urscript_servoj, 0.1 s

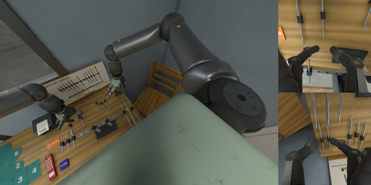R joints 96 34 -113 101 -67 3 71, 515 -160 174, -1 6 -100, 7 100 5, 23, tips 0 -21 145, 23 102 129, 0 20 146, -23 98 133. L joints 93 32 -116 97 -68 -2 -120, 517 191 136, -1 5 -100, -8 -100 -5, 23, tips 0 21 145, 23 -102 129, 0 -20 146, -23 -101 131. Torso joints 827. Base. Camera 113 -41 760, 43 -32 -84, -59 -81 0
servoj([1.6790, 0.5886, -1.9734, 1.7691, -1.1681, 0.0464, 1.2361]) # right
rq_move(208) # right
set_thumb([0.000, -0.021, 0.145]) # right
set_index([0.023, 0.102, 0.129]) # right
set_middle([0.000, 0.020, 0.146]) # right
set_ring([-0.023, 0.098, 0.133]) # right
servoj([1.6223, 0.5573, -2.0227, 1.7001, -1.1870, -0.0275, -2.0913]) # left
rq_move(208) # left
set_thumb([0.000, 0.021, 0.145]) # left
set_index([0.023, -0.102, 0.129]) # left
set_middle([0.000, -0.020, 0.146]) # left
set_ring([-0.023, -0.101, 0.131]) # left
set_torso([0.827])
set_base([0.000, 0.000, 0.0000])

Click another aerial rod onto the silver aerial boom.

servoj([1.6642, 0.5252, -2.0130, 1.5613, -1.1228, 0.1066, 1.0933]) # right
rq_move(207) # right
set_thumb([0.000, -0.022, 0.145]) # right
set_ring([-0.023, 0.102, 0.129]) # right
servoj([1.5967, 0.4115, -2.0318, 1.5282, -1.1586, 0.0176, -2.0863]) # left
rq_move(207) # left
set_index([0.023, -0.103, 0.129]) # left
set_middle([0.000, -0.019, 0.147]) # left
set_ring([-0.023, -0.103, 0.129]) # left
set_torso([0.826])
